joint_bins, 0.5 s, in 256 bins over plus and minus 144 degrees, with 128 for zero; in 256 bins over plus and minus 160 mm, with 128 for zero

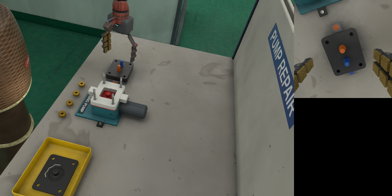R joints -2 24 39 88 -1 29 -51, 581 15 122, -1 -1 -100, -80 60 0, 116. Torso joints 365. Camera 524 -852 737, 16 69 -71, 99 -13 10

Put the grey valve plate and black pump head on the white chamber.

127 131 129 126 128 125 115 225 128
